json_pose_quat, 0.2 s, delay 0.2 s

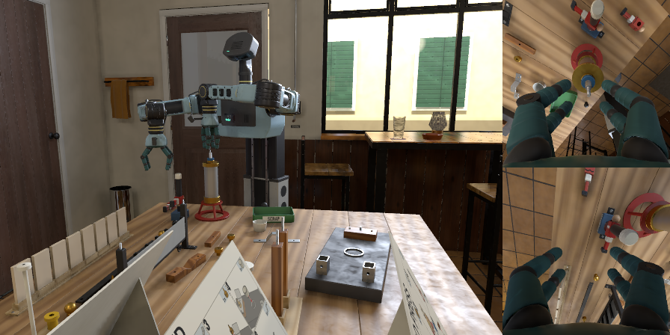R 479 -139 234, 0 0 -100, -61 79 0, 66, tips 19 -41 131, 19 41 131, -19 41 131, -19 -41 131. L 311 0 309, 0 0 -100, -57 -82 0, 41, tips 18 29 131, 19 -29 131, -19 -29 131, -19 29 131. Base. Camera 1535 1078 514, -80 -57 -18, -58 82 -1
{"right": {"position": [0.479, -0.139, 0.234], "rotation": [0.001, -0.322, 0.947, -0.001], "gripper": 0.066, "thumb": [0.019, -0.041, 0.131], "index": [0.019, 0.041, 0.131], "middle": [-0.019, 0.041, 0.131], "ring": [-0.019, -0.041, 0.131]}, "left": {"position": [0.311, 0.000, 0.309], "rotation": [0.002, 0.954, -0.299, 0.002], "gripper": 0.041, "thumb": [0.018, 0.029, 0.131], "index": [0.019, -0.029, 0.131], "middle": [-0.019, -0.029, 0.131], "ring": [-0.019, 0.029, 0.131]}, "base": [0.000, 0.000, 0.000]}

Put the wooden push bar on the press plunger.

{"right": {"position": [0.480, -0.139, 0.234]}, "left": {"position": [0.367, 0.060, 0.324], "rotation": [0.000, 0.981, -0.196, -0.003], "gripper": 0.042}, "base": [0.000, 0.000, -0.001]}
